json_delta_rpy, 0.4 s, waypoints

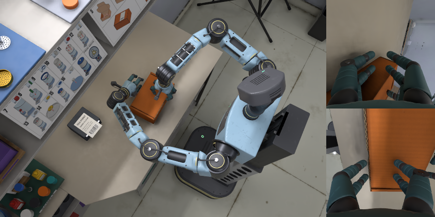R 443 -9 87, 1 0 -100, 100 5 1, 57, tips 18 -37 131, 19 36 131, -19 38 131, -19 -37 131. L 592 -12 56, -4 -82 -58, 3 -58 82, 24, tips 19 20 131, 19 -20 131, -19 -20 131, -19 20 131. Base. Camera 225 529 1491, 12 -31 -94, -88 -48 5

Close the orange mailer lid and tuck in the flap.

{"right": {"position": {"x": -1.0, "y": 0.1, "z": 9.4}, "rotation": {"roll": 0.0, "pitch": 0.9, "yaw": 0.0}, "grip": 0.48, "thumb": {"thumb_x": -0.1, "thumb_y": 0.0, "thumb_z": 0.6}, "index": {"index_x": 0.0, "index_y": -2.7, "index_z": 0.0}, "middle": {"middle_x": 0.0, "middle_y": -3.1, "middle_z": 0.7}, "ring": {"ring_x": 0.0, "ring_y": -0.3, "ring_z": -0.6}}, "left": {"position": {"x": 1.0, "y": -0.4, "z": 13.1}, "thumb": {"thumb_x": -0.7, "thumb_y": 1.7, "thumb_z": -0.2}, "index": {"index_x": 0.0, "index_y": -0.6, "index_z": -0.1}, "middle": {"middle_x": 0.0, "middle_y": -0.7, "middle_z": 0.8}, "ring": {"ring_x": 0.0, "ring_y": -0.2, "ring_z": 0.0}}, "base": {"forward": 0.0, "left": 0.1, "turn_left": 0.0}}
